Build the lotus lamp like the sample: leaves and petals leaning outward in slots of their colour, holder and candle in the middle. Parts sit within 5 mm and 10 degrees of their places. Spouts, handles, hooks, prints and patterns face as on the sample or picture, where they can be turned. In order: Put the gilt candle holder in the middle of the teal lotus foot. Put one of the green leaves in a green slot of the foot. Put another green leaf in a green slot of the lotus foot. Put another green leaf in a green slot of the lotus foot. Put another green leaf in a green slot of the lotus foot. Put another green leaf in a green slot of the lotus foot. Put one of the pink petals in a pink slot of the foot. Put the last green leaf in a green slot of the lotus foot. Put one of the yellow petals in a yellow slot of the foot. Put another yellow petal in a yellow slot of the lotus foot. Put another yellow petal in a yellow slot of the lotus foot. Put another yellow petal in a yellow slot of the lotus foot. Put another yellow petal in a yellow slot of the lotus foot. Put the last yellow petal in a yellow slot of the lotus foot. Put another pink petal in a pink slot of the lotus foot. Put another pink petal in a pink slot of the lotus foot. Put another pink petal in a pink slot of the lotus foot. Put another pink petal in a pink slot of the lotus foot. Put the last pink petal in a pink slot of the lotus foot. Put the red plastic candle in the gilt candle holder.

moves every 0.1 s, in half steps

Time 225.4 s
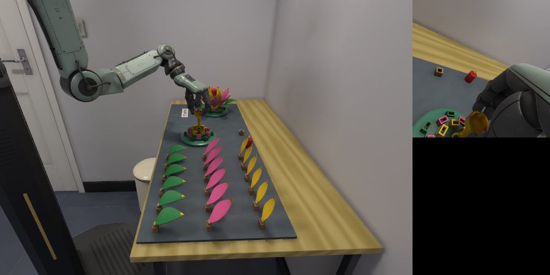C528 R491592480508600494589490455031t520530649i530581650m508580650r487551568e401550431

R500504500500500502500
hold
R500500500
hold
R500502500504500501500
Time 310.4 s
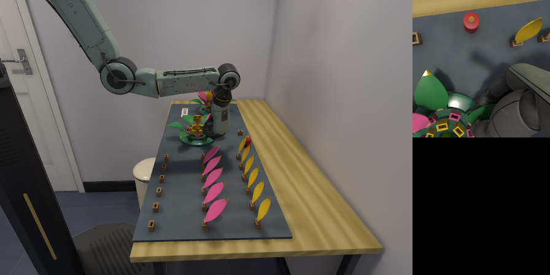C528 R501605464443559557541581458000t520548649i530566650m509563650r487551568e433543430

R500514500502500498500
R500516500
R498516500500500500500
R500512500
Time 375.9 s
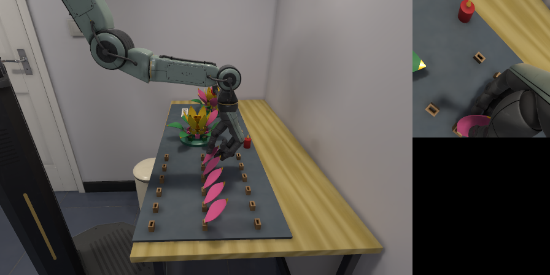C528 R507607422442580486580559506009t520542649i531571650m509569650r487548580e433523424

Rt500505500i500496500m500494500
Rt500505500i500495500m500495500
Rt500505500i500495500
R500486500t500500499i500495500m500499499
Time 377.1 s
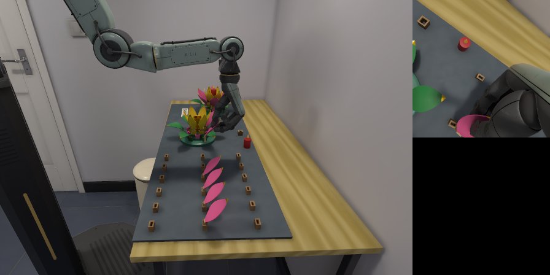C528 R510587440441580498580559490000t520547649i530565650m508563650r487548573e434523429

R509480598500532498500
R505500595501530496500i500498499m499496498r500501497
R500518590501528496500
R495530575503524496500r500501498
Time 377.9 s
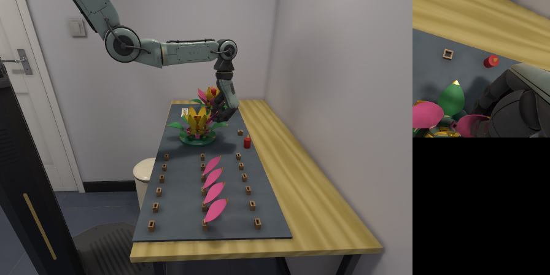C528 R509594471445582516575557466000t520548649i531565650m508563650r487552567e436521439

Rt500505498m500497498r500500501
R500500500r500499502
Ri500498499
Rr500499502
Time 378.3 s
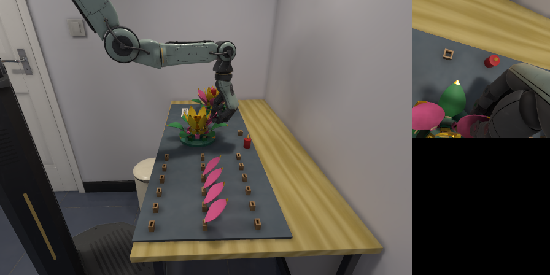C528 R509595471446582517575556465000t520547649i531565650m508563650r487551569e435521439

R500502500502496502500
R500506500504492503500
R500506500504492501500
R500508500504494501500
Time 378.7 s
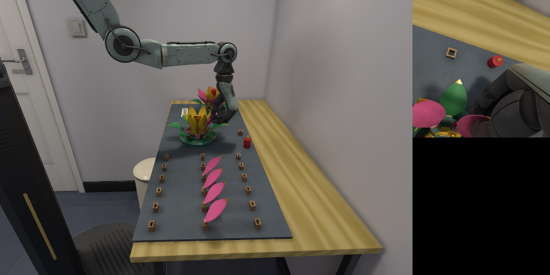C528 R509596471444581516576558470000t520547648i531565649m508563650r487550570e436521439

R500510500
R500514500
R500516500
R500516500
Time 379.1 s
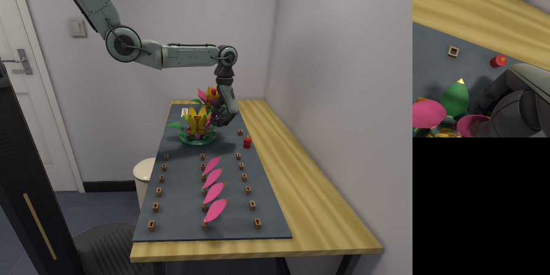C528 R509598471443581516576559471000t520547648i531565649m508563650r487550570e437520439

R500512500
R500510500
hold
hold
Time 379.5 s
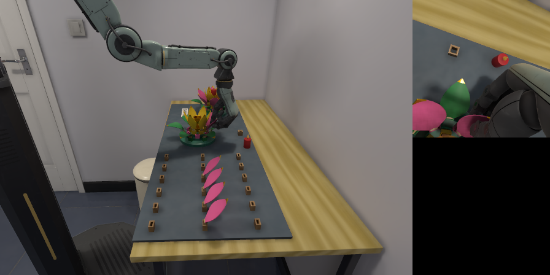C528 R509601471443581516576559471000t520547648i531565649m508563650r487550570e437520439

hold
hold
R502500498t500503499i499499500m500498499
R503500496t500501500i500499500m500499500
Rt500499500i500501500m500501500
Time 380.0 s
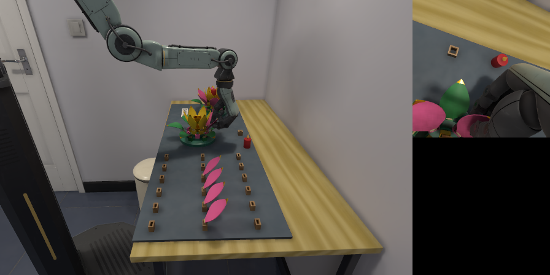C528 R509601471443581516576559471000t520547649i531565650m508563650r487550570e437520439

hold
Rt500499500i500502500m500501500
Rt500499500m500501500
Rt500496500i500504500m500504500
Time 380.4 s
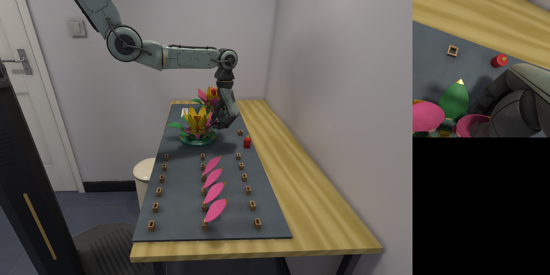C528 R510601470443581516576559471001t520545649i531567650m508565650r487550570e437520439

R502498500t500492500i500508500m500510500r500499504
R506490493500500502500t500492500i500509500m500511500r500499506
R511482484499502504500i500506501r500499506
R512478470497500505500r500499505
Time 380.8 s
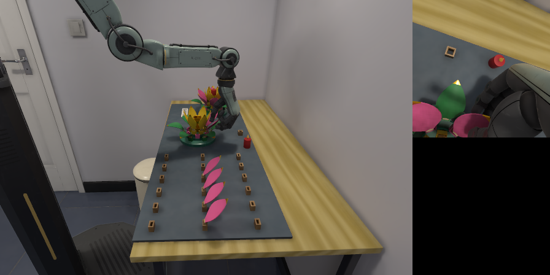C528 R511599469443580516575559471019t520537649i531576650m508576650r487549576e439519439

R507480455497496505500
R503488435497490504500r500500502
R502496419498484502500
R502502409498480502500r500500501
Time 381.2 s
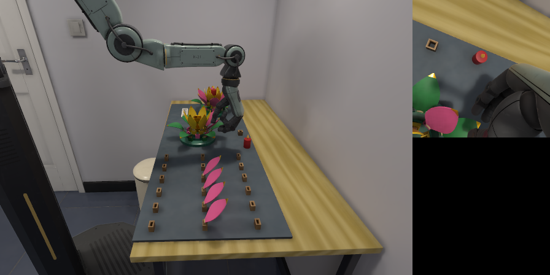C528 R512596455440579510575561475021t520536649i531576650m508576650r487549579e439520434

R501506402498478500500
R502508400498478500500
R502510400498478500500
R499512402498476500500
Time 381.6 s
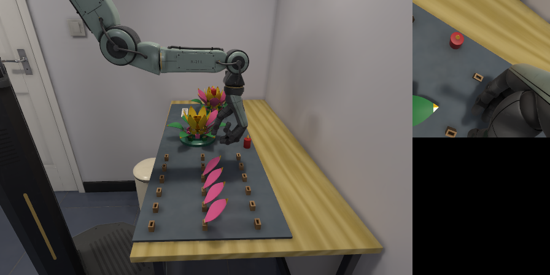C528 R512597433439579499579561487021t520536649i531576650m508576650r487549580e438521427

R497512404498476498500
R496516409498478498500
R494518419498482500500
R490522439500484500500
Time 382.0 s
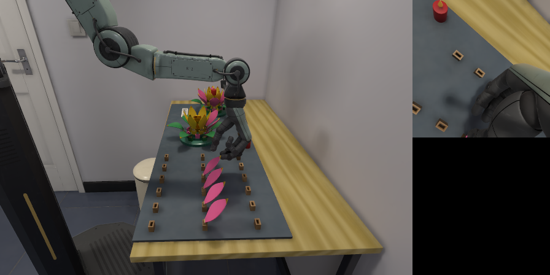C528 R511601412440579489580560500021t520536649i531576650m508576650r487549580e438521421

R486526456500488498500
R485526474500492498500
R484522489500496500500
R489514496
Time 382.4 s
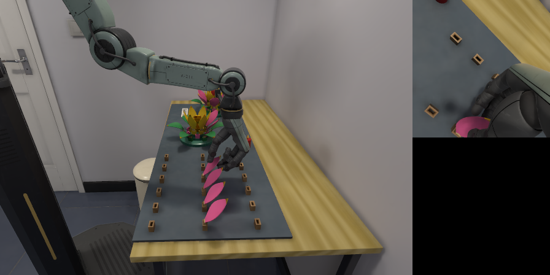C528 R508606405441580486580560506021t520536649i531576650m508576650r487549580e436522419

hold
hold
hold
Rt500503500i500495500m500496500
Rt500505500i500493500m500494500
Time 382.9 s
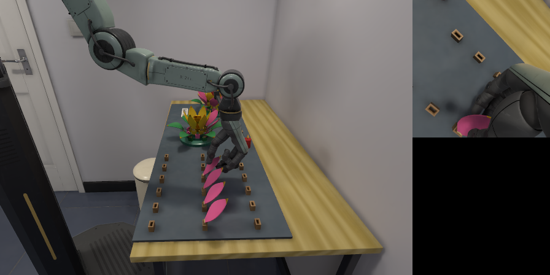C528 R508607405441580486580560505019t520537649i531575651m508576650r487549580e435522419

Ri500493499m500494499
Rt500505500i500493499m500494499
Rt500504500i500494500m500494500
Rt500504500i500495500
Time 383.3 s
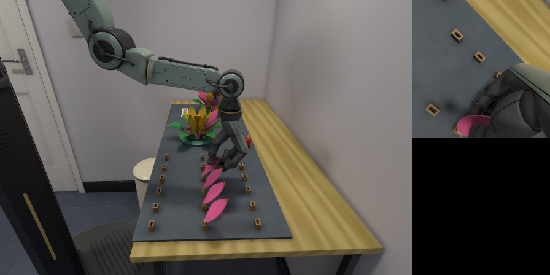C528 R508607405441580486580560505005t520543649i531566650m508568650r487549580e435522419

Rt499505500i500495500m500495500
Rt499505500m500496500
R500492500t500501500i499499500m500499500
R500474500t501504498i499497499m500498499r500500499
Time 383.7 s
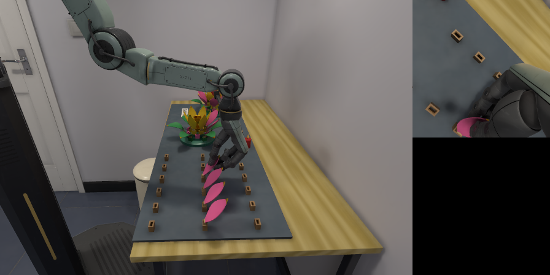C528 R508606405441580486580560505000t519546649i531563651m508564651r487549580e435522419

R499458504500498500500t501508497i499496498m499497498r500500496
R498450512500496500500i499496498
R496448530500490500500t501508497i499495498m499496498r500500496
R491448555502478500500t501508498r500500497
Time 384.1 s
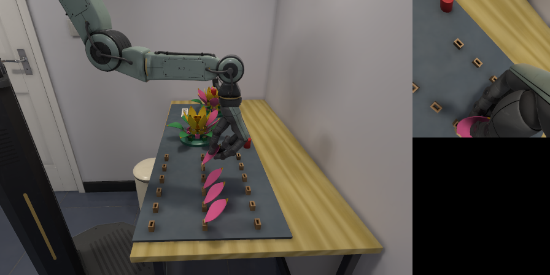C528 R508596408443580484580559508000t519547648i531563650m508563650r487549575e432523420

R486452579502470502500r500500497
R485458593502466502500r500500497
R484464599502466502500r500501497
R484466599502466502500
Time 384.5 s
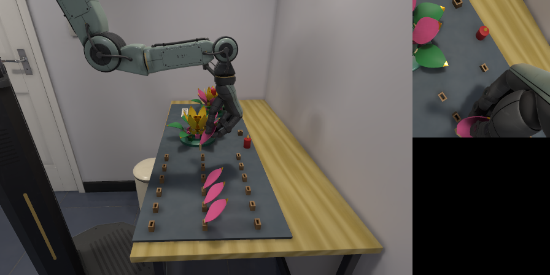C528 R505587427448580471576559528000t519547649i531562650m508563650r487549571e428525426

R482468598502464500500r500501497
R482468600504464501500
R482468600504464503500
R484468601504464503500r499502499
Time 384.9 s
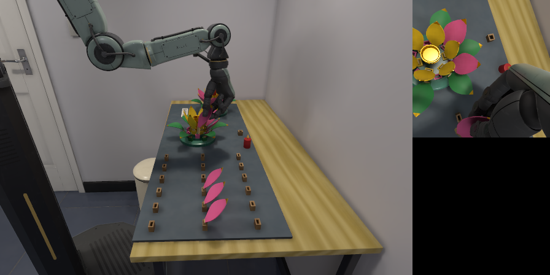C528 R501579448458581458565559548000t519547649i531562650m508563650r487550569e426525432

R482470600504464501500
R482472598504464501500
R482472598504464501500
R482476600504466501500
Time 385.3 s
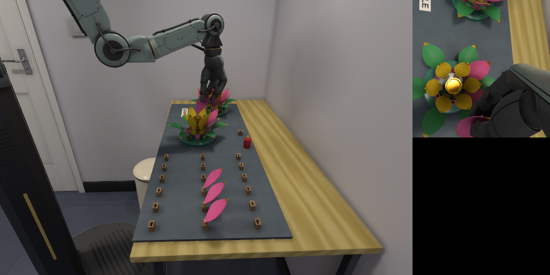C528 R498573469471581450549558565000t519547649i531562650m508563650r486552568e427524440

R482482600504466501500
R484486601506466499500
R484492601508466500500
R484498599508464500500
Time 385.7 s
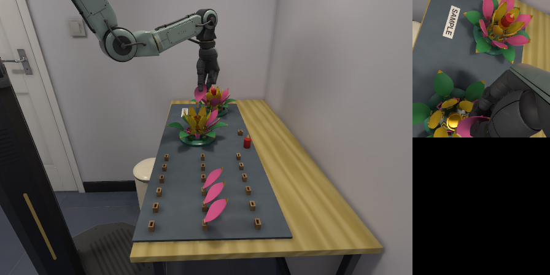C528 R495570491485583447530555578000t519547649i531562650m508563650r486552568e429521448

R480512590508464500500
R479532571506464499500
R481554545502464500500
R482572517498464498500
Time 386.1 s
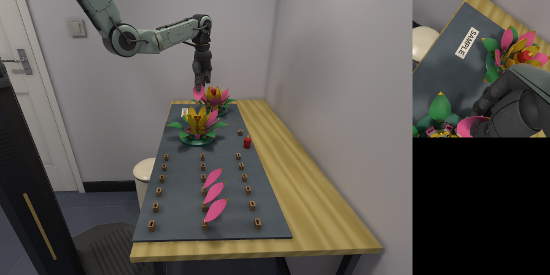C528 R491576507500584446507553584000t519547649i531562650m508563650r486552568e430519455

R487578491496468497500
R491572476496474497500
R495556474496484497500
R498542479496492499500
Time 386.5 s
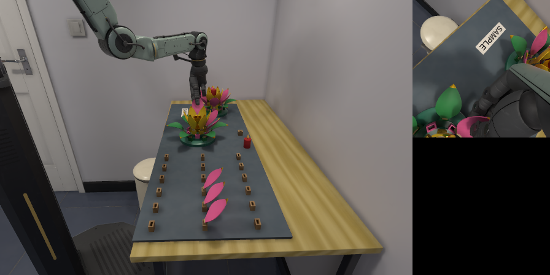C528 R489592503512582445492557582000t519547649i531562650m508563650r486552568e427521453

R500524490
R501510496
hold
R500500500
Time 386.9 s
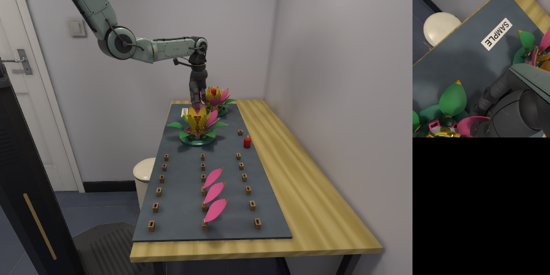C528 R489595502513582444491557582000t519547649i531562650m508563650r486552568e426521453

hold
R500502500500502498500
R500504500501506496500
R500506502501508494500
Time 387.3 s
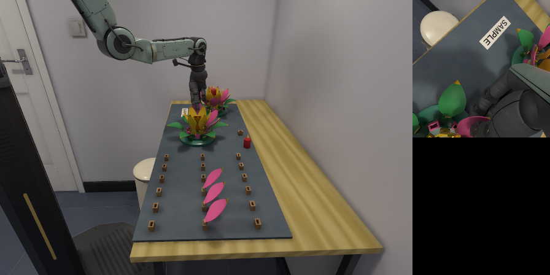C528 R489595502513582444494557582000t519547649i531562650m508563650r486552568e426522452

R500506502501506496500
R498508500500504498500
R500512498
R500516498
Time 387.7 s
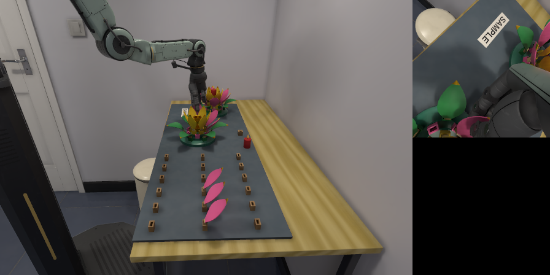C528 R489598502513582444497557582000t519547649i531562650m508563650r486552568e425522452

R500516500
R500514500
R500512500
R500508500
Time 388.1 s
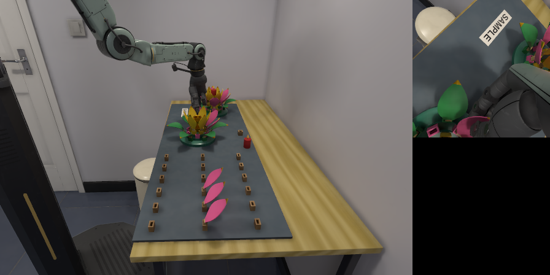C528 R489601502513582444497557582000t519547649i531562650m508563650r486552568e426522452

hold
R500500500
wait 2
R500500502t501504499i499497499m500498500
R499500504t500501500i500499500m500499500
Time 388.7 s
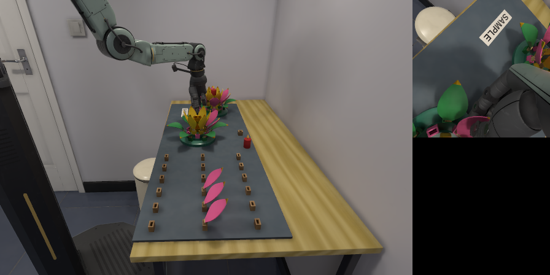C528 R489601502513582444497557582000t519547649i531563650m508563650r486552568e426522453

Rt500499500i500501500m500501500
hold
Rt500499500i500501500m500501500
Ri500501500m500501500
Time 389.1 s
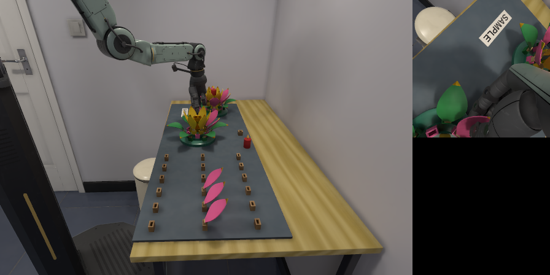C528 R489601503513582444497557582000t519545649i531564650m508565650r486552568e426521453

Rt500495500i500504500m500504500
R500498502t500492499i500511500m500509499r500498505
R500484512496500499500t500491500i500512500m500510500r500499506
R498468520494502499500t500495500i500508500r500499506
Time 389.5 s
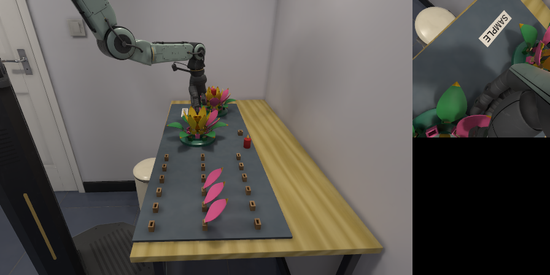C528 R489600503513581443497558582016t519538649i531573650m508573650r486550572e426521454

R497450526496506499500r501499506
R498442522498512500500r501498505
R499442506500514500500i499500500r500499504
R500450488502518500500r500499502
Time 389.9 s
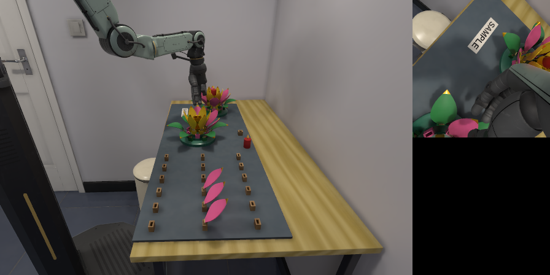C528 R489588507509580441504559581021t519536649i531576650m508576650r487549579e427520456

R504456460502524500500
R510464433500528500500
R514474413500532500500
R518482402500534502500
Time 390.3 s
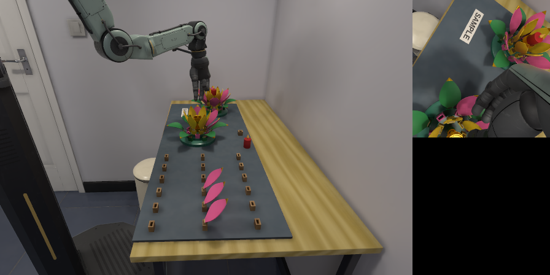C528 R490580495497582442521557580021t519536649i530576650m508576650r487548579e424523448

R519490398498534502500
R521496398498534500500
R521502396498534500500
R523504398498532502500
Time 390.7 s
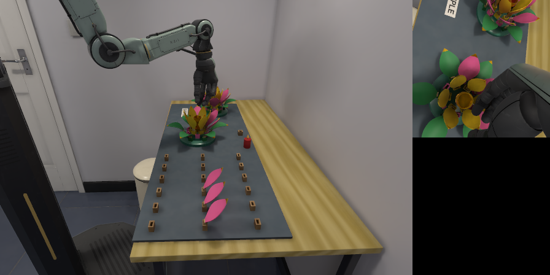C528 R494578472482582445540557572021t519536649i530576650m508576650r487548579e422526439

R524512401498532502500
R526518401498534500500
R526524401498534500500
R528526404498532500500
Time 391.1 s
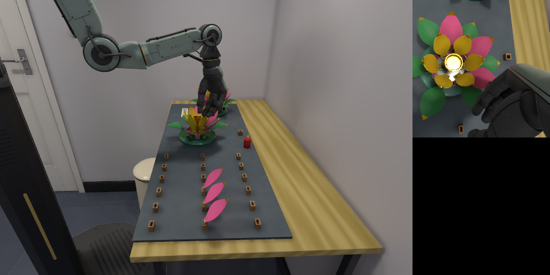C528 R498582451468581452557557559021t519536649i530576650m508576650r487548579e422526433

R530528404496532499500
R530528404496534499500
R530530404498532500500
R529530406498532500500
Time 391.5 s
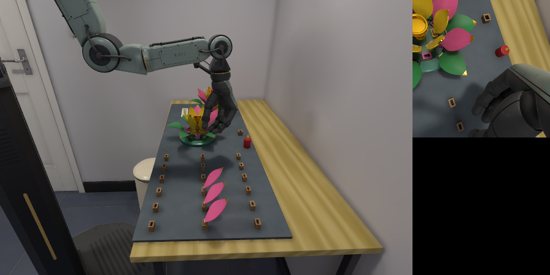C528 R504588430456581461569559542021t519536649i530576650m508576650r487548579e426526428

R528530404498532500500
R528530404498532500500
R528530404498532500500
R523532405498532500500
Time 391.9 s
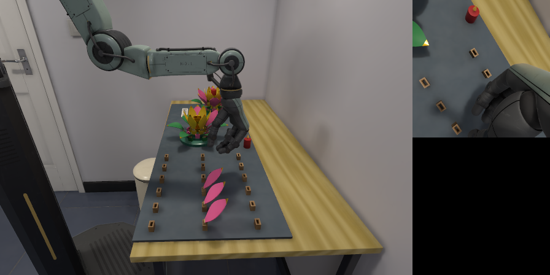C528 R510595409446580473577560523021t519536649i530576650m508576650r487548579e434523421

R516532411498530498500
R510532420498526498500
R498532438500518500500
R490532457500510500500
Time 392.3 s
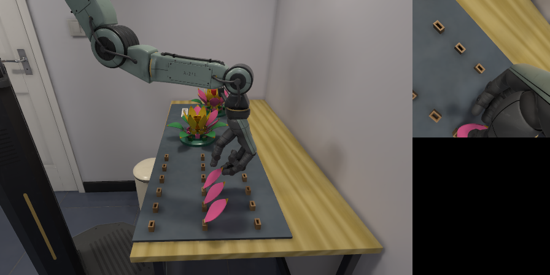C528 R511602392441580484580560507021t519536649i530576650m508576650r487548579e440519414

R486530477
R486524491
R490514498500500500500
hold
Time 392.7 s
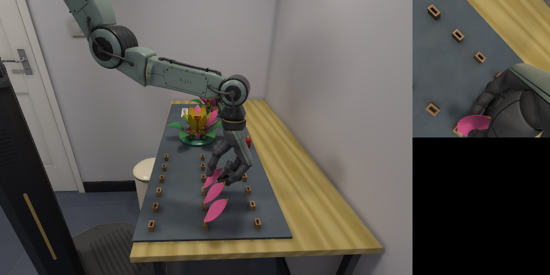C528 R508607389441580485580560506021t519536649i530576650m508576650r487548579e439520413

hold
hold
hold
Rt500504500i500496500m500496500
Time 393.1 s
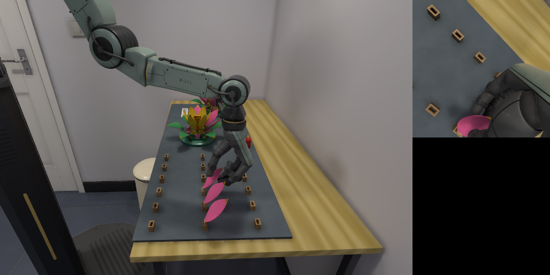C528 R509607389441580485580560506021t519536649i530576650m508576650r487548579e439520413

Rt500506500i500494500m500494500
Ri500494500
Rt500505500i500494500m500494500
Rt500505500i500494500m500494500
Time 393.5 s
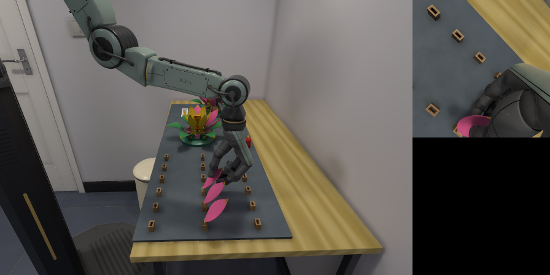C528 R509607389441580485580560506007t519543649i530568650m508568650r487548579e439520413

Rt500505500i500494500m500494500
Rt500505500i500494500m500495500
Rt500505500
R500490500t500503499i500498499m500498499
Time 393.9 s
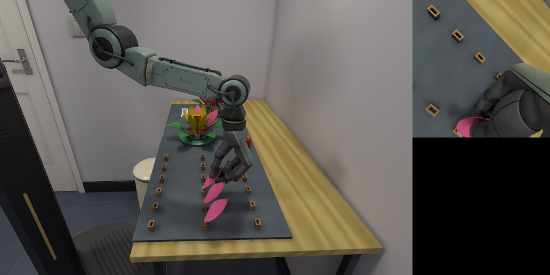C528 R509607389441580485580560506000t519546650i531564651m508564651r487548579e439520413

R498472500t501507497i499497498m500497498r500501498
R497456504500504500500t501508497i499496498m500496497r500500496
R496450509500508500500t501509497i499495498m500495498
R492452527500518500500r500500497
